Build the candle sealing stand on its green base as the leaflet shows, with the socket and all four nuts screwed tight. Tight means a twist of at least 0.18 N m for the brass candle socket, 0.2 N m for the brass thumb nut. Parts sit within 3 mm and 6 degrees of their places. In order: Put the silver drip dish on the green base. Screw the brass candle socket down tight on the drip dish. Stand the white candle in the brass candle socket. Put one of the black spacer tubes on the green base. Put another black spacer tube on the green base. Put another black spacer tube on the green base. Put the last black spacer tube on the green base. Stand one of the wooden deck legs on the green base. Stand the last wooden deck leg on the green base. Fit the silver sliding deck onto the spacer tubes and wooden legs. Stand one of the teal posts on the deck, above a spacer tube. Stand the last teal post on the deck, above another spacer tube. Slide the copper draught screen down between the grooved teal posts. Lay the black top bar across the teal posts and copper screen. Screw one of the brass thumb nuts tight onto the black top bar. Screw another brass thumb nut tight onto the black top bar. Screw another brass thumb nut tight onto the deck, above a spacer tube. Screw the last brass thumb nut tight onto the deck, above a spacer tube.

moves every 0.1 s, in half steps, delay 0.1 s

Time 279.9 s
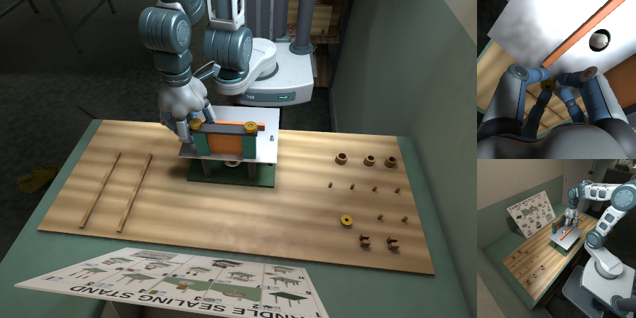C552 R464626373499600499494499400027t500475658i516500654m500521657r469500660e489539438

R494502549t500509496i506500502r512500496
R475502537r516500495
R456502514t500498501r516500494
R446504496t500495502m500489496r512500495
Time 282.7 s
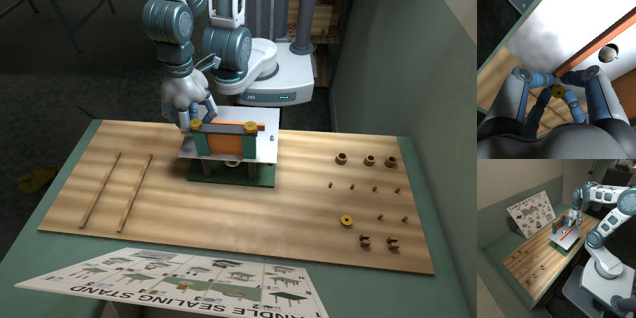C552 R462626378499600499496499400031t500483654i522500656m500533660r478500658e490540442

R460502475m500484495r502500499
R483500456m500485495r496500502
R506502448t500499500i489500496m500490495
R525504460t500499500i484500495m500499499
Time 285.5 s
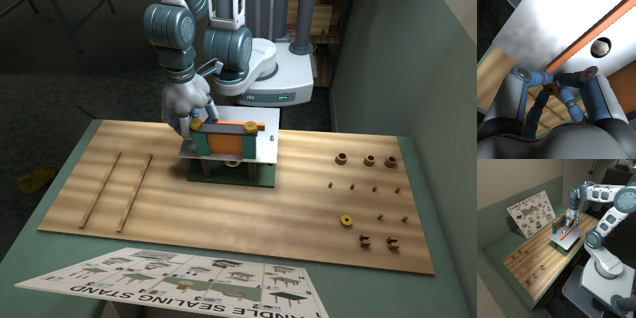C552 R464627377499600499494499400024t500481655i519500655m500524658r469500660e490540441

R461502520t500499500m500497499r516500495
R448504503t500496502m500490497r514500495
R457502480i501500500m500485495r504500498
R477500461t500497501m500484495r497500501
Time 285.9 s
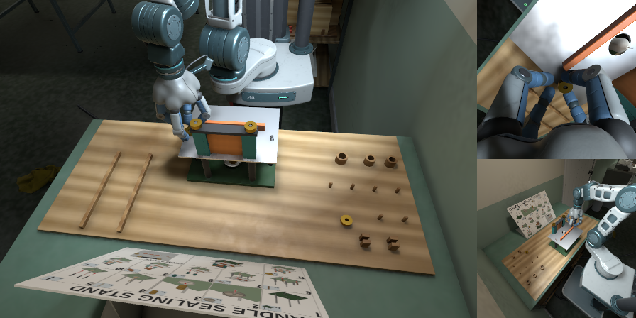C552 R457627378500600500495500400031t500480656i528500658m500529659r484500655e488539440

R500502450i491500498m500487495r495500502
R521504455i485500496m500496499
R539500480i484500495m500503501
R554502499t500507498i487500495m500505502
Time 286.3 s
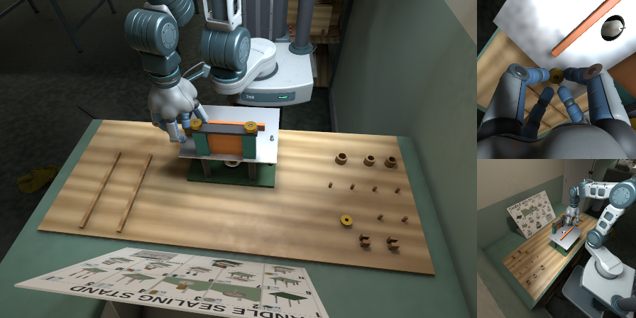C552 R459627372500600501494501400029t500469659i523500657m500517655r480500657e486539433

R546502517t500511496i494500497r499500500
R526500536t500512496i502500501
R503502547t500510497i504500502r509500497
R482502545i504500502m500501500r515500495
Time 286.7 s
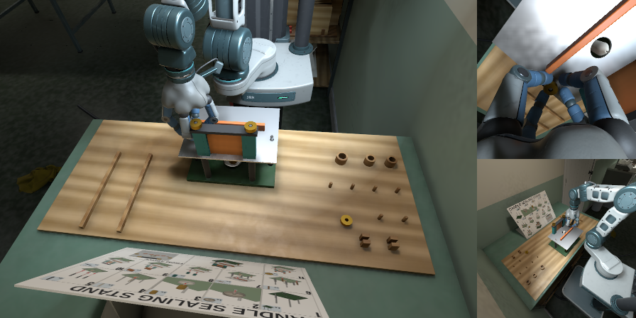C552 R464627376499600500494499400022t500480655i519500655m500521657r467500660e489539439

R463502522t500499500i503500501r516500495
R446504501t500496501m500491497r514500495
R454504480t500495501m500485495r505500498
R477502461t500497501m500485495r498500501
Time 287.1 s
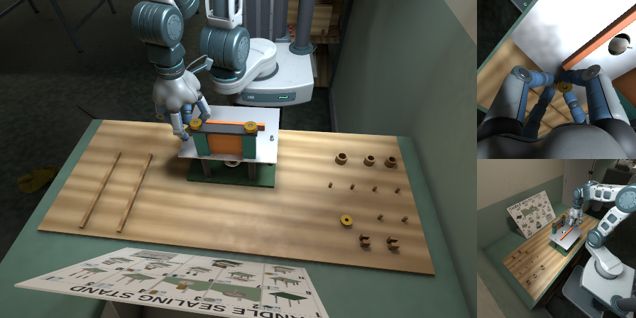C552 R457627378500600500495500400030t500480656i528500658m500529659r484500655e488539440

R500502450i491500497m500488496r495500502
R521502455i485500496m500497499
R539500480i484500495m500503501
R554502499t500507498i487500495
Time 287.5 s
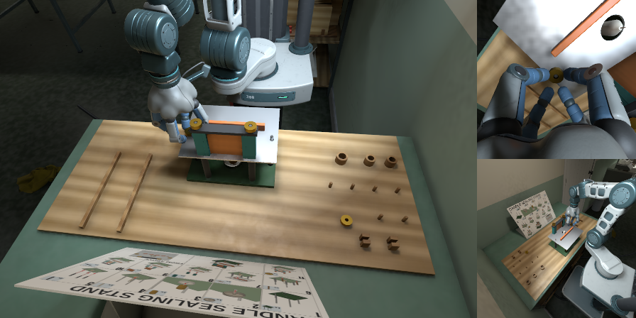C552 R459627372500600501494501400030t500469659i524500657m500517655r480500657e486539433

R548502518t500512496i494500497
R526500536t500512496i502500500m500502501
R501502548t500510497i504500502r510500497e502506542
R480502543i504500502r516500495
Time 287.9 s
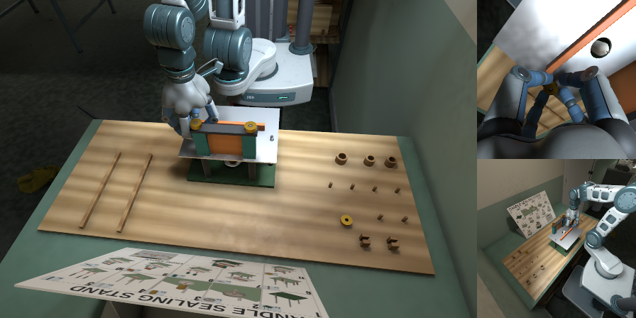C552 R464627376499600500494499400022t500480655i519500655m500521657r467500661e490539439

R461502520t500501500r516500494
R449504501t500496501m500490497r513500495
R457504480t500495501i501500500m500485495r503500498
R477502461t500496501m500485494r498500501
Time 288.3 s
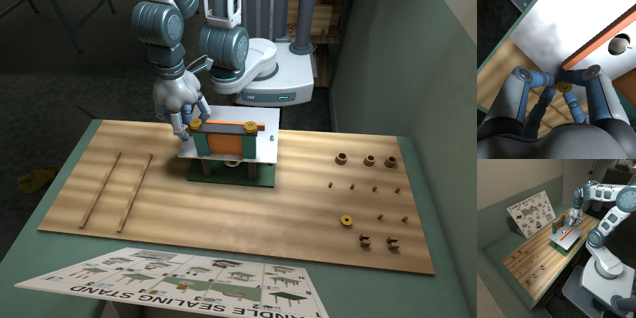C552 R457627378500600501495501400028t500480656i530500659m500527659r484500655e486539439

R500502450i492500498m500488495r496500502
R520502454i485500496m500496499r496500502
R534500484i485500495m500502501
R545502504t500507498i487500495m500505502
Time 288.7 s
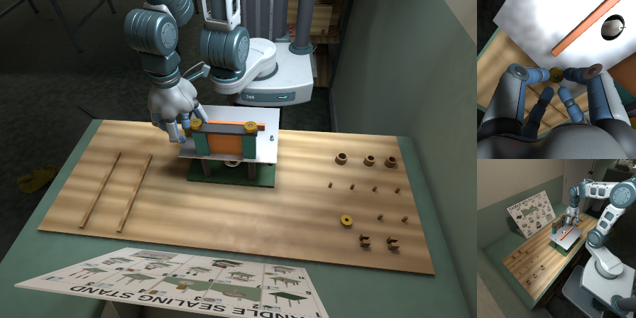C552 R458627372500600501494501400029t500469659i524500657m500517655r480500657e485539434

R528502515t500511496i491500496
R498500518t500511496i501500500
R487500515t500509497i504500502r505500498
Rt500507498i505500503r506500498
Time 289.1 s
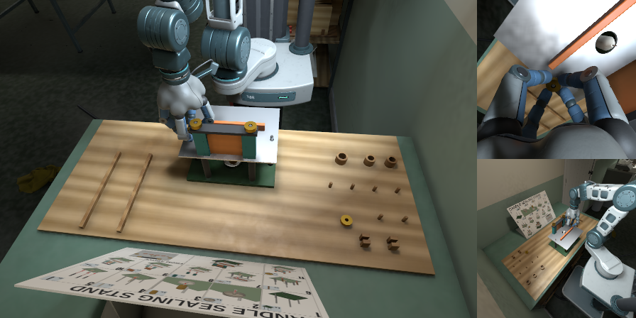C552 R461627375500600500494500400024t500479656i520500655m500521657r476500658e487539438

R496500501i504500501r505500498
Ri502500501r505500498
Rt500503499i501500500m500499500
hold
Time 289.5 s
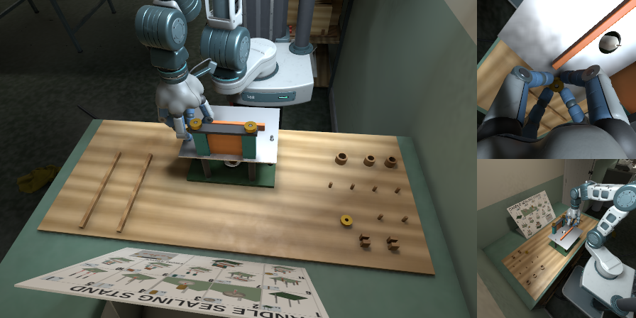C552 R460627375500600500494500400023t500480656i523500657m500522657r479500657e487539438

Rt500502499r504500499
R498500504m500498500
R501500516t500501499
R495500524
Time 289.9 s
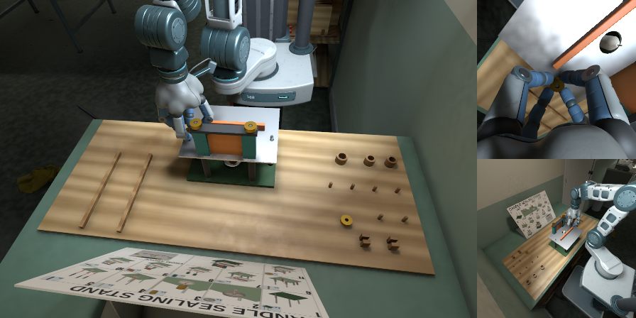C552 R460627376499600500494500400024t500481655i523500657m500524658r480500657e487539439

R478502518t500498500m500496498
R466502502t500497501m500492497r500500499
R472502477m500489495r498500500
R491502459i492500498m500490496r497500501
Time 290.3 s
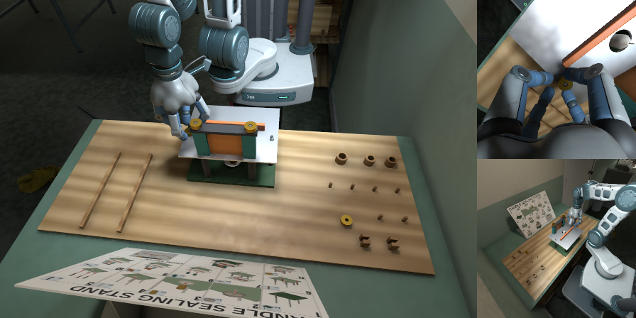C552 R457627376500600501495501400025t500479656i534500660m500522657r482500656e485539438

R514504451i486500496
R532502470i483500495m500501501
R548500493i486500495
R553502510t500510497i489500496m500503501
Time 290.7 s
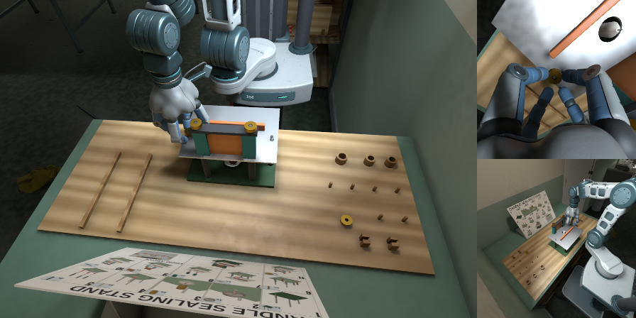C552 R459627372500600501494501400031t500468659i522500657m500518656r480500657e485539433

R535502528t500513496i500500499
R511502544t500511496i504500501r507500497
R489504549t500507497i506500502r514500495
R469502532r517500494
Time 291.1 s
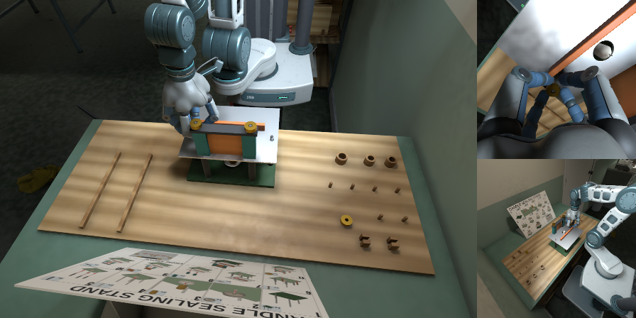C552 R464627377499600499494499400023t500482655i520500655m500524657r469500660e489540441

R452502510t500497501r516500494
R449502490t500495502m500487496
R468502469m500484495r499500500
R492502453m500486495r495500502
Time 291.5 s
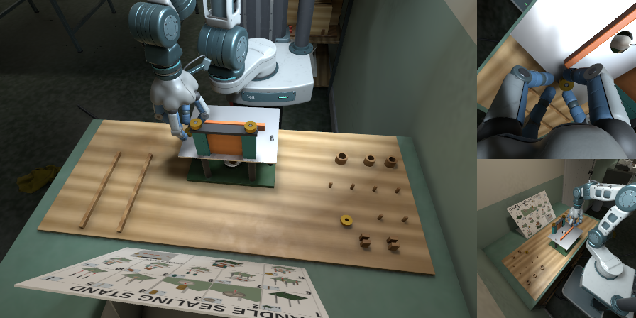C552 R457627378500600501495501400028t500479656i531500659m500526658r485500654e486539440

R513504449i487500497m500491497
R533502468i483500495m500501500r497500502
R551500493i486500495m500504502
R556502510t500509498i489500496m500505502
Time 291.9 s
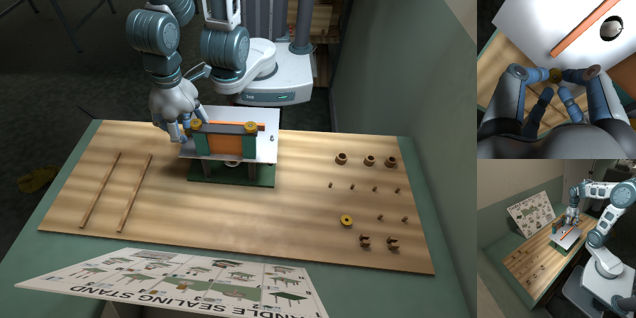C552 R460627372500600501494501400031t500469659i521500656m500518655r480500657e486539434

R539500529t500512496i498500499
R511502544t500510496i503500501
R487502548t500505498i505500502m500501500r515500495
R472500532t500501500r518500494
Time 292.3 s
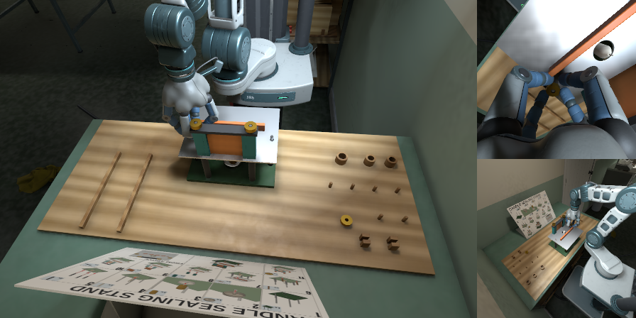C552 R464627377499600499495499400025t500481655i519500655m500524658r469500660e489540441

R459504506t500497501i503500501m500493498r515500494
R464504488501498499500t500496501m500487496r511500495
R491502481503484500500t500497501m500484495r501500500
R513502482501472501500m500486495r496500502
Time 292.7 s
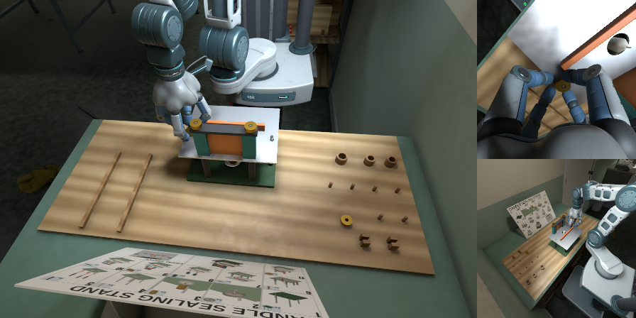C552 R458627377500600500498500400029t500479656i527500658m500527659r485500654e487539440

R513502488500464500500i495500498m500488495r494500502
R509502497500468500500i495500498r495500502
R504500502500482500500i498500499
Rr499500501
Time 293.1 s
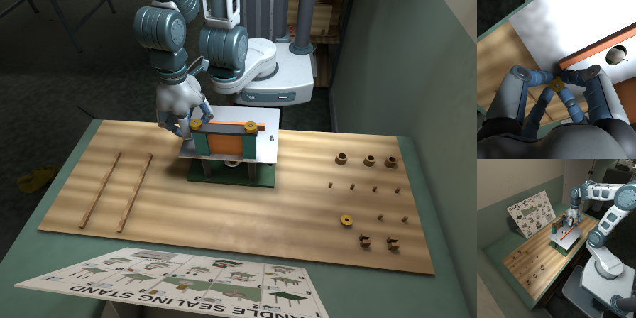C552 R460628375500600500520500402023t500478656i523500656m500520656r479500657e485539438

Ri499500500
Rm500495498
Rt500501501i499500501m500498499r503500500
Rt500498501i497500501m500502501r505500500
R500500503m500503501r505500500
Rt500502499i497500498m500499499r504500498
Rt500514494i481500490m500481491r520500489
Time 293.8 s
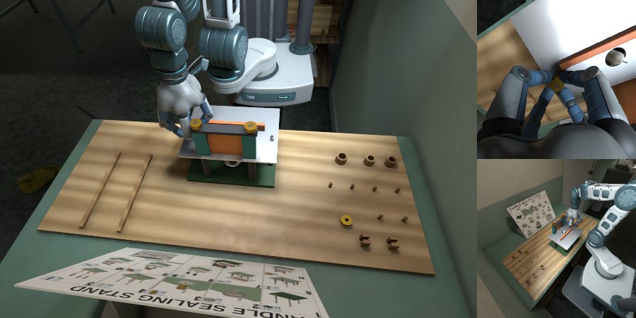C552 R460627375500600500520500402026t500476657i522500658m500522657r481500658e485539438

Rt500524487i466500478m500467479r534500476
Rt500526484i460500471m500462472r540500469
Rt500524485
Rm500463473
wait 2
R501498501500518500500
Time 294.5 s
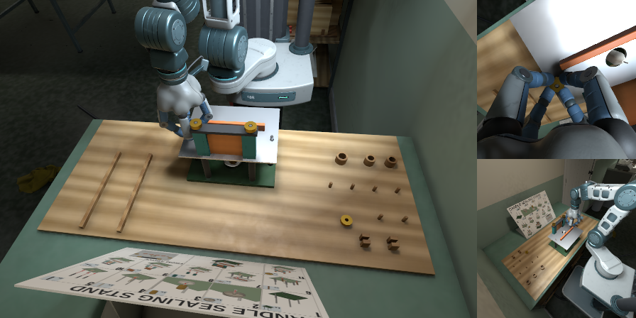C552 R460628375500600500520500402018t500481655i520500656m500519656r483500657e485539438

R501498501500538500500
R501498501500546500500
R501498501500548500500
R501498501500548500500
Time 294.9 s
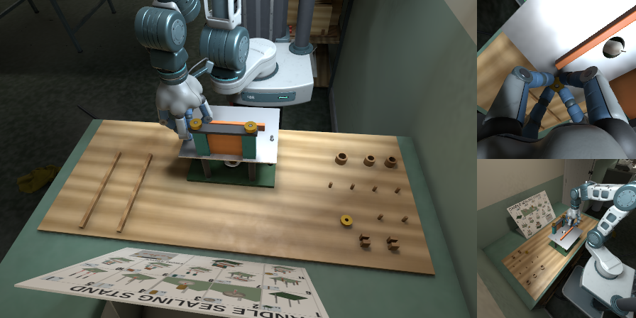C552 R460628375500600500496500400018t500481655i520500656m500519656r482500657e487539438

R500498500500546500500
R500498500500530500500
hold
hold
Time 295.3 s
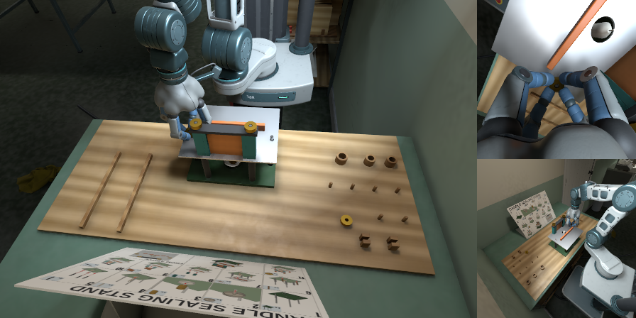C552 R460628375500600500472500404018t500481655i520500656m500519656r482500657e488539437

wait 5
Rt500512494i479500488m500479489r522500488
Rt500501500i499500500m500501500r499500500
Rt500498500i502500500m500502500r498500500
Rt500496500i504500500m500504500r496500500
Rr498500499
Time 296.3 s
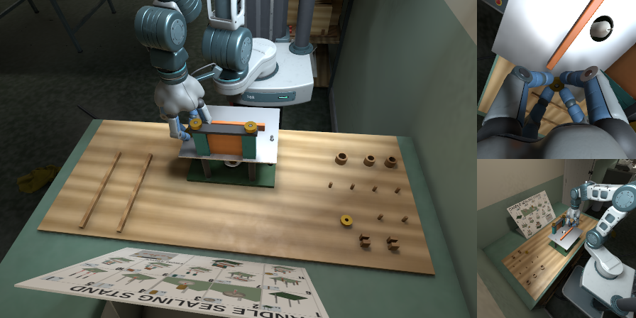C552 R460628375500600500471500404022t500480656i521500657m500521656r480500658e489539437

hold
R501500501i502500500r496500500
Rt500498501m500502501r496500501
R500500500500486500500i502500500m500503501r496500500
R500500500500458500500t500498501r498500500
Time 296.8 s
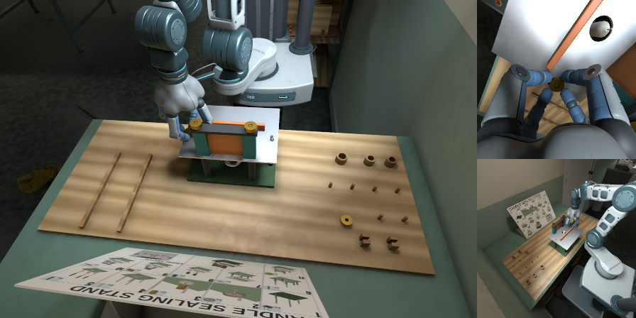C552 R460628375500600500471500404029t500476656i525500657m500524657r476500657e488539437

R500500500500438500500t500498501
R500498500500430500500i501500501
R500498500500446500500r499500500
R500500500500472500500
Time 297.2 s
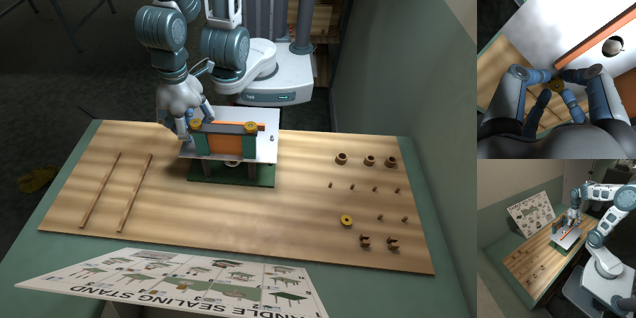C552 R460627375500600500508500400033t500474657i526500657m500526657r474500657e486539438

hold
hold
hold
hold
hold
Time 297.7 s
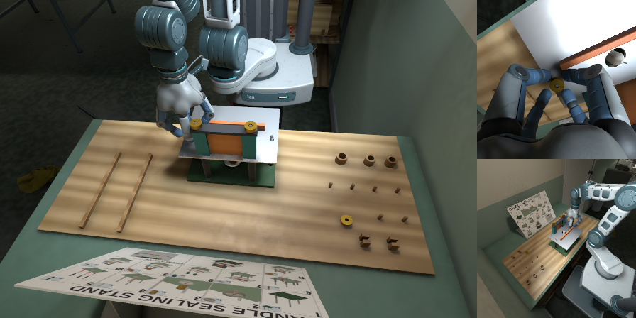C552 R460627375500600500520500402033t500474657i527500658m500526657r473500657e485539439

R500502500
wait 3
Rt500505500i494500499m500496500r504500500
hold
Rt500505500i494500500m500496500r504500500
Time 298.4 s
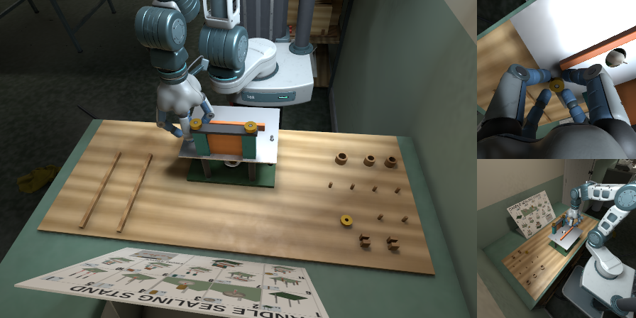C552 R460628375500600500520500402032t500475658i526500658m500525657r474500657e485539439

Rt500505500i496500500m500496500r504500500
Rt500501500i501500500m500501500r504500500
R500500500m500501500r504500500
Rt500507497i490500496m500491496r507500497
Rt500517491i474500487m500475488r522500488
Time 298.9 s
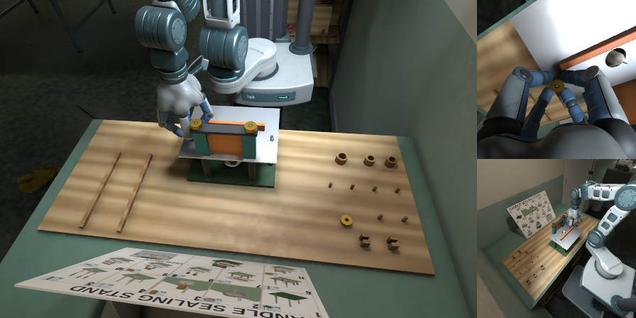C552 R460628375500600500520500402026t500479658i523500658m500523658r479500658e485539439

Rt500522487i467500481m500468481r529500481
Rt500521488i470500482m500470482
Rt500520489i470500482
Rt500521488i468500480m500468480r529500481
Rt500523486i465500476m500464476r533500477
Rt500526485i461500473m500461473r536500474
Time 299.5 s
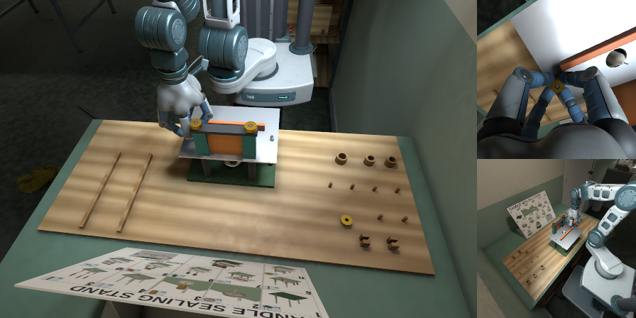C552 R460628375500600500520500402020t500482656i520500657m500521657r481500656e485539439

Rt500527483i460500471m500460471r538500472
R501498499500504500500
R501498499500518500500m500459470
R501498499501536501500
R501498499501546501500
R500498497500548500500
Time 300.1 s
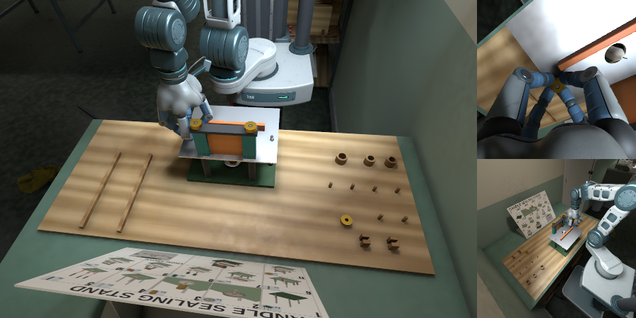C552 R460628375500600500508500400020t500482656i520500657m500521657r482500656e486539438

R500498497500548500500
R499498499500544500500
R500498500500530500500t500526484m500461471
hold
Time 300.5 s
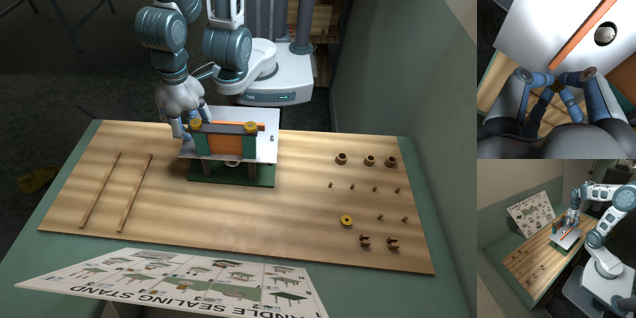C552 R460628375500600500474500404018t500482656i519500657m500519656r482500656e489539437

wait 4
R499496499
hold
hold
Rt500520489i469500480m499469480r530500480
Rt500507497i489500495m500489495r511500495
Rt500499500i501500500m500501500r499500500
Rt500497500i503500500m500503500r497500500
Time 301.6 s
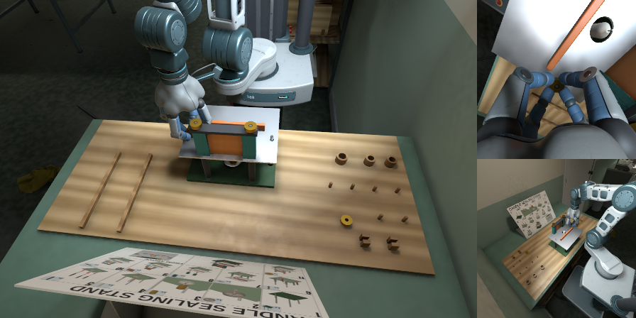C552 R460628375500600500471500404020t500481657i520500657m500520657r481500657e489539437

Rt500496500i504500500m500504500r496500500
Rt500497499i503500499
hold
Rt500498500r498500500
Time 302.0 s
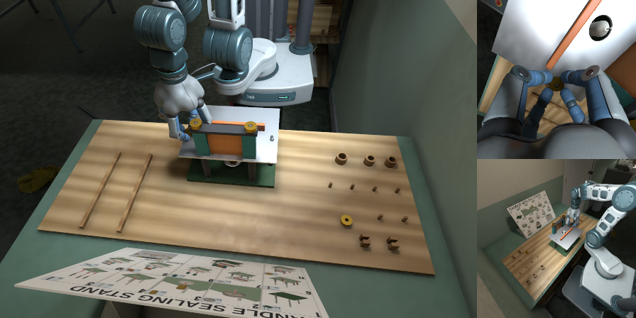C552 R460627375500600500470500404027t500477657i523500657m500523657r477500657e489539437

R501500501500496500500t500498501i502500500m500502500r498500500
R501500501500472500500t500498501r498500500
R500500500500446500500t500498501i502500501r498500501
R499500501500432500500
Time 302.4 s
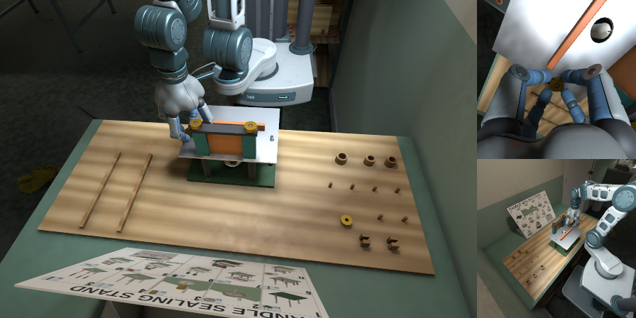C552 R460627375500600500478500403031t500475657i525500657m500525657r475500657e488539437

R500500500500434500500
R500500500500458500500
hold
hold
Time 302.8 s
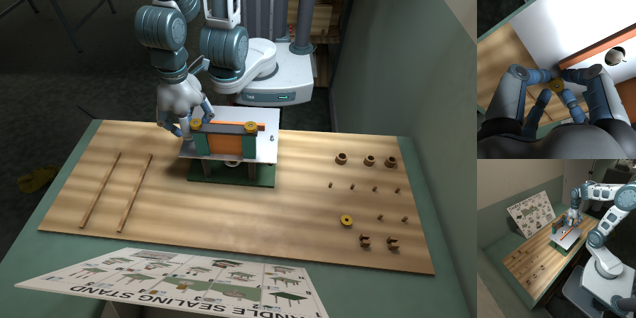C552 R460627375500600500520500402033t500474657i527500658m500526657r474500658e486539438

hold
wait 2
R500502500
hold
hold
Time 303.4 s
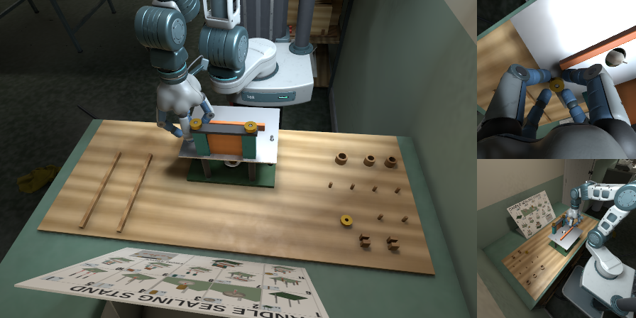C552 R460628375500600500520500402033t500474657i527500658m500526657r474500658e486539438

hold
Rt500505500i495500500m500496501r505500500
hold
Rt500505500i495500500m500496500r506500500
Rt500505500i495500500m500494500r506500500
Rt500505500i497500500m500497500r506500500
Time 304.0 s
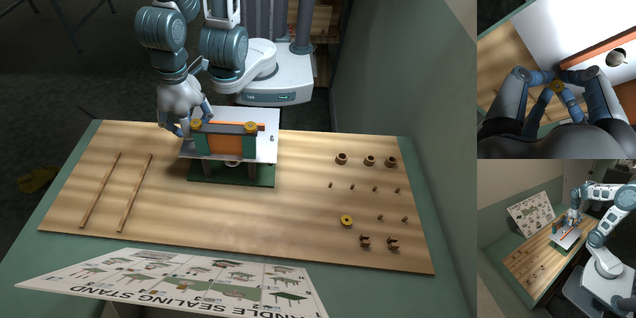C552 R460628375500600500520500402025t500479658i522500658m500523658r479500658e486539438

Rt500506497i491500495m500490495r509500495
Rt500516491i474500485m500474485r525500485
Rt500525483i462500473m500461472r538500472
Rt500527482i460500470m500459469r540500469
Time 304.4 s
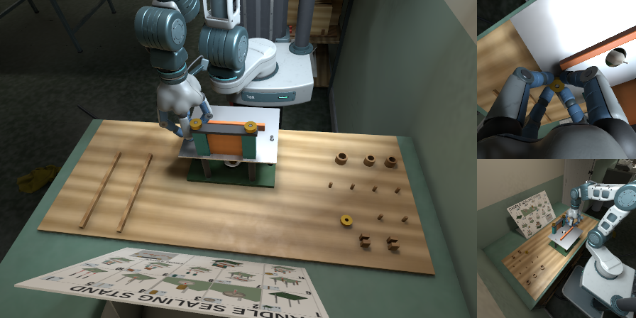C552 R460628375500600500520500402021t500481657i521500657m500521658r481500658e485539438

Rt500526483m500460470r539500470
Rt500525484
Ri461500471
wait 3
R503496500
hold
hold
R503496500500520500500
R503496500500538500500
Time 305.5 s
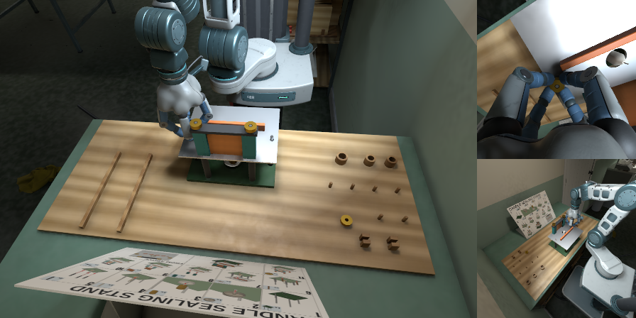C552 R460628375500600500520500402019t500482656i520500657m500520657r482500657e486539438

R501496499500548500500
R501496499500548500500
R501496499500538500500
R503496497500526500500
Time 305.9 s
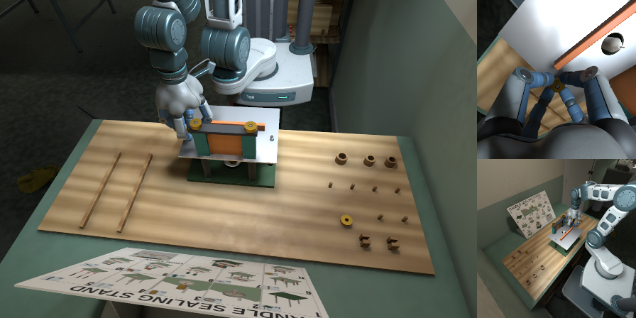C552 R460628375500600500493500400019t500482656i520500657m500520657r482500656e487539438

R501496499500520500500e497500500
R501496499500518500500
R501496499500518500500
R501496499500516500500
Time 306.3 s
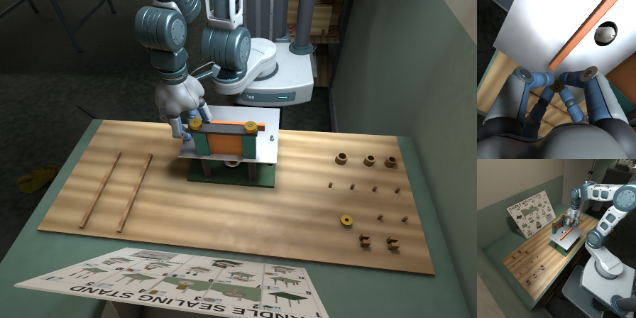C552 R460628375500600500476500403018t500482656i519500656m500520657r482500656e488539438

R501496499500510500500
R501496499500506500500
hold
hold
